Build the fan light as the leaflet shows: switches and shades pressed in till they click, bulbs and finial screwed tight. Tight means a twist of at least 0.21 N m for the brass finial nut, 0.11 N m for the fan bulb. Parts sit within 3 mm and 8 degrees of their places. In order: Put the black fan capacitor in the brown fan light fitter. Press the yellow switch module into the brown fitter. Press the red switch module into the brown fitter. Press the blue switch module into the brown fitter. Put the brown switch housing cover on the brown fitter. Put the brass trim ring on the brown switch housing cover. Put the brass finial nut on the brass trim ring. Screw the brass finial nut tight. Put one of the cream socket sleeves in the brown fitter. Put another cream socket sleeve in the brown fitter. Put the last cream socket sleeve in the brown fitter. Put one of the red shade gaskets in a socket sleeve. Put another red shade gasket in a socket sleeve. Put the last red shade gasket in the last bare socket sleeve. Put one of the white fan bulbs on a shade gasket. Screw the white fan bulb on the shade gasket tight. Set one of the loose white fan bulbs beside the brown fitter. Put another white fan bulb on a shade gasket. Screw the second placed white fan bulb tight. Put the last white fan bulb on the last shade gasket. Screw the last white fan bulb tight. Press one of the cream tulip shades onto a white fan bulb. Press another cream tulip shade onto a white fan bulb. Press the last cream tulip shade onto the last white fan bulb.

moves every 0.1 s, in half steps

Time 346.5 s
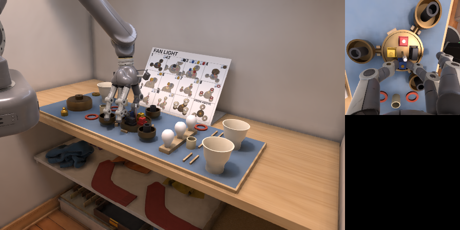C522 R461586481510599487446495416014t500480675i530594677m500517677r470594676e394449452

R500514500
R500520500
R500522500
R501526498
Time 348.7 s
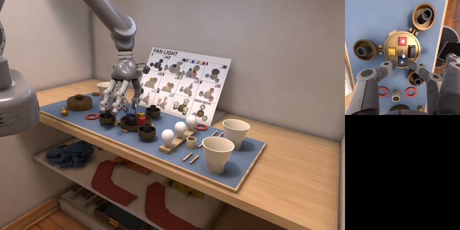C522 R461580481510599487446495416028t500474676i530615665m500525678r470613665e393446449

Ri500511491r500509493
Rt500499500r500507495
Rr500505497
Rt500499500i500502498m500501500
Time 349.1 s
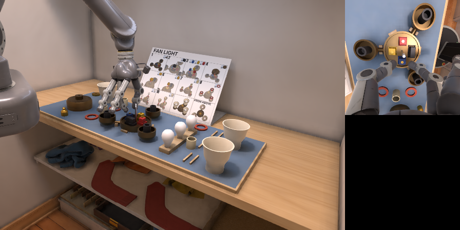C522 R461580481510599487446495416029t500473676i530623658m500525678r470622659e393446449

Rt500490503m500510503
Rt500469507i500501499m500531506r500500499
Rt500449504m500551503r500501499
Rt500445497m500553497
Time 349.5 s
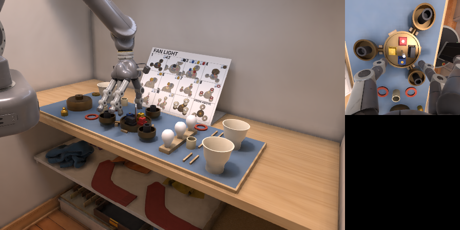C522 R461580481510599487446495416103t500438683i530624657m500564684r470624657e393446449

Rt500462494m500536494
Rt500478493
Rt500490496
hold
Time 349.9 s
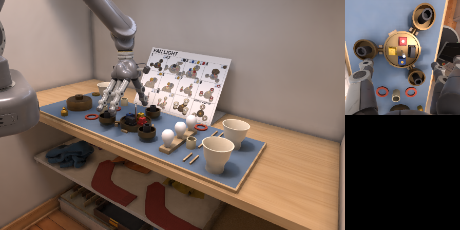C522 R461580481510599487446495416152t500409677i530624657m500590678r470625657e393446449

R500498500t500502499m500497500
R497494501t500511500m500489500
R495486502500498500500m500489500
R488472508502492501500t500510499m500490499
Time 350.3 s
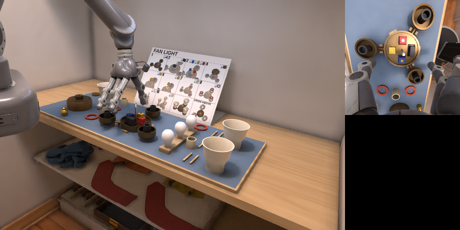C522 R461579481510599487446495416140t500417677i530624657m500580679r470625657e392445449

R478460514502488501500t500508499m500490499
R463464523502482501500t500507499m500490499
R450476532501474503500t500506500m500489500
R438488540503466503500t500507500m500488500
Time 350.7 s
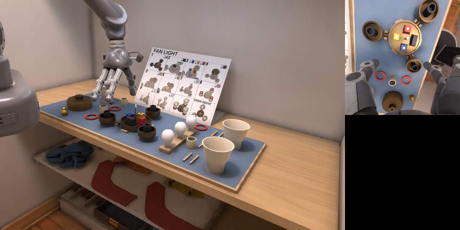C522 R451571487511599491462496408116t500426676i530624657m500566678r470625657e388440443

R429496544504462506500t500507500m500487500
R424500546502460505500t500508500m500488500
R422500550502458505500t500508500m500488500
R421500552504458506500t500509500m500488496
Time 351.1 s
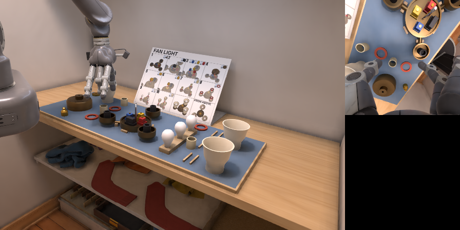C522 R434571498509600496494497400093t500435676i530624657m500551678r470625657e384438440

R420500549504458506500t500509500m500488491
R422498550502458505500t500510499m500487484
R422500550501458507500t500510499m500488486
R423504548501458507500t500510500m500496493
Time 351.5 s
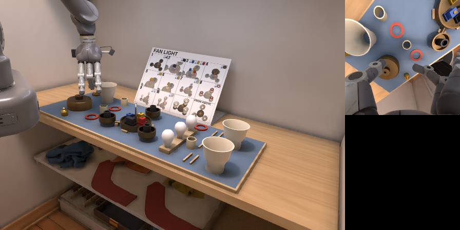C522 R416571509505600499526498404065t500445676i530624657m500533662r470625657e381438440

R428508546501460507500t500512494m500497497
R435522541501466507500t500512489
R447538535500472504500t500512485
R461544526500478504500t500511488
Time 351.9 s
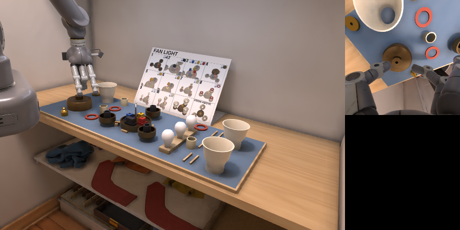C522 R402577518502600500550499414048t500461664i530624657m500532660r470625657e380443445

R472544518500486504500t500506499i500498502m500494498r500498502
R485530509501492503500t500496504i500501500m500499500r500500499
R495516502t500498499
Rt500501495r500501499
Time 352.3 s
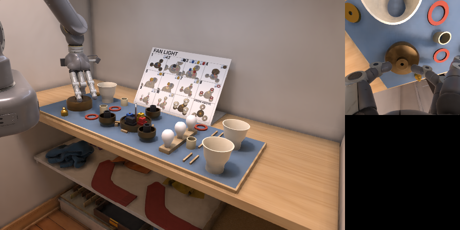C522 R399583520500600500555500416045t500463662i530624657m500530660r470621660e380448449

R500502500t500504495
Rt500503499i500499501m500494498r500502498
Rt500501499i500501499m500501500r500503497
Rt500501499i500500499m500496499r500502498
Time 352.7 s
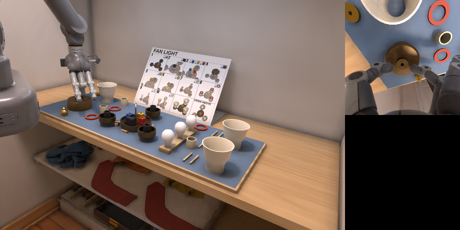C522 R399583520500600500555500416040t500466658i530623658m500529659r470621661e380448449

R499508497i500502498m500503501r500505496
R497518497i500503497m500503501
R498520499i500503497
R500516500i500504496r500501499
